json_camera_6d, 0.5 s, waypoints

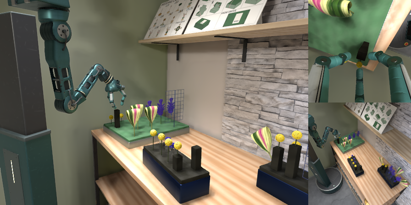R -233 13 1306, 12 92 36, -93 24 -28, 46, tips 0 -32 152, 27 16 152, -27 15 152. Base. Camera 489, 1 -98 -21
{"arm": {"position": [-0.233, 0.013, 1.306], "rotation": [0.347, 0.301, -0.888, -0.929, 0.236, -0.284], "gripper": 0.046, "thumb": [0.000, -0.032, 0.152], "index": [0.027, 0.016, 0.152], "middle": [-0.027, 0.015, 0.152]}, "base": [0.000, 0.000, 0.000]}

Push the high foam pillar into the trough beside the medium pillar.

{"arm": {"position": [-0.233, 0.055, 1.314], "rotation": [0.348, 0.300, -0.888, -0.929, 0.236, -0.284], "gripper": 0.046, "thumb": [0.000, -0.032, 0.152], "index": [0.027, 0.016, 0.152], "middle": [-0.027, 0.016, 0.153]}, "base": [0.000, 0.000, 0.000]}
